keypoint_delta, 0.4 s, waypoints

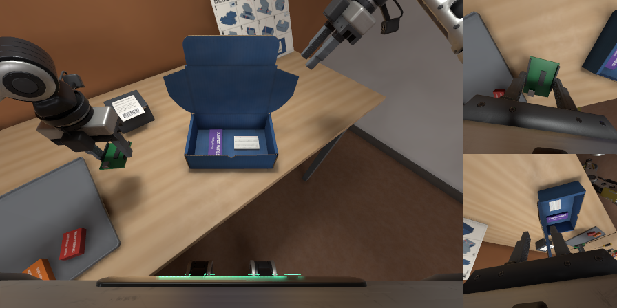R 194 224 449, -50 87 0, 0 0 -100, 40. L -273 335 238, -1 100 8, 99 1 11, 53. Base. Head 0 55. Camera 477, 0 82 57, 100 0 0

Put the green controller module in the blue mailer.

R500500500501500500501500500 L625494573494500495513500509 B500500500 E500500
